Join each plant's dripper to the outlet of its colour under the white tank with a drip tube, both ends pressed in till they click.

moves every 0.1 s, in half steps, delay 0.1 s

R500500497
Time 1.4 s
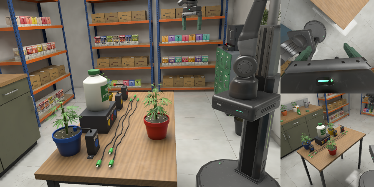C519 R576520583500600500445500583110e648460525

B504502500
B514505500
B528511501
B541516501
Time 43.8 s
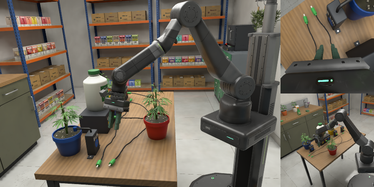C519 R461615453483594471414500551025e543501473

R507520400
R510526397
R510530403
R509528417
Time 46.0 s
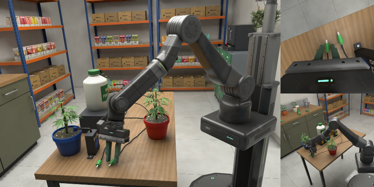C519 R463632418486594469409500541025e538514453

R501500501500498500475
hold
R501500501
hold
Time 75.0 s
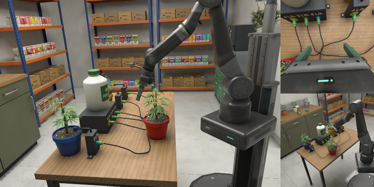C519 R491602520466594505514500599110e573482495

hold
hold
hold
hold
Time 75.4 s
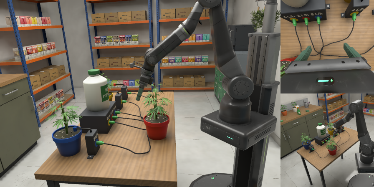C519 R491602520466594505514500599110e573482495

done
